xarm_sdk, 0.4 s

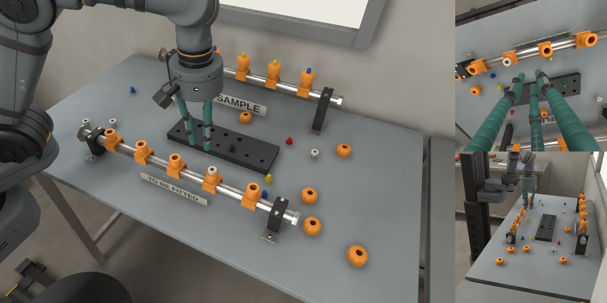R 415 -355 142, 1 0 -100, -46 89 0, 29. Base. Camera -5 -618 600, 64 30 -71, 43 -90 1
arm.set_servo_cartesian([415.1, -355.0, 142.0, -179.8, 0.3, -152.3])
arm.set_gripper_position(194)
base.move(0.0, 0.0, 0.0)

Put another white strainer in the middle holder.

arm.set_servo_cartesian([484.1, -281.7, 141.7, -179.9, 0.3, -152.3])
